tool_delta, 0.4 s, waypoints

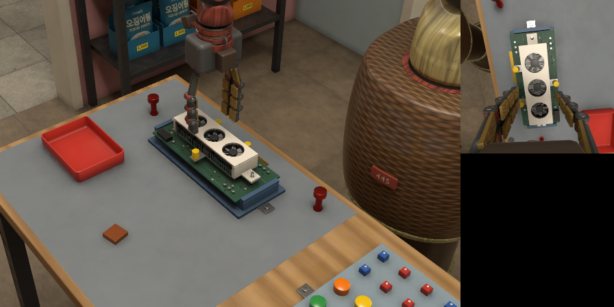R -13 767 1025, -1 100 1, -80 0 -59, 73. Camera 885, 2 64 77, 100 -3 0

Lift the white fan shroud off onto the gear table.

R510499530500501492500
